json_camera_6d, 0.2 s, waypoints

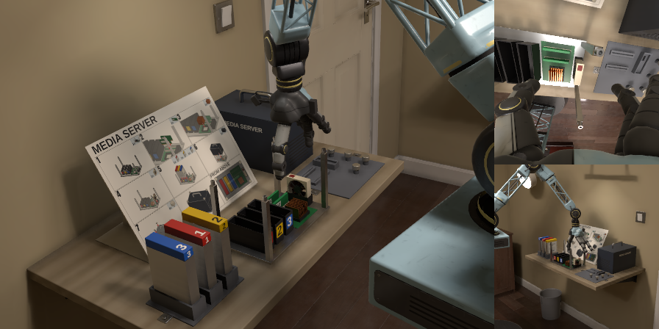R 118 -26 1436, 12 86 50, 50 -48 72, 136, tips 0 -81 176, 30 124 157, 0 78 178, -30 125 157. Base. Camera 796, -8 -88 -46
{"arm": {"position": [0.118, -0.026, 1.436], "rotation": [-0.860, -0.164, 0.483, 0.497, -0.483, 0.721], "gripper": 0.136, "thumb": [0.000, -0.081, 0.176], "index": [0.030, 0.124, 0.157], "middle": [0.000, 0.078, 0.178], "ring": [-0.030, 0.125, 0.157]}, "base": [0.000, 0.000, 0.000]}

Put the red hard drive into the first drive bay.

{"arm": {"position": [0.099, -0.052, 1.399], "rotation": [-0.966, -0.016, 0.256, 0.229, -0.506, 0.832], "gripper": 0.122, "thumb": [0.000, -0.074, 0.176], "index": [0.030, 0.125, 0.157], "middle": [0.000, 0.071, 0.178], "ring": [-0.030, 0.125, 0.157]}, "base": [0.000, 0.000, 0.000]}
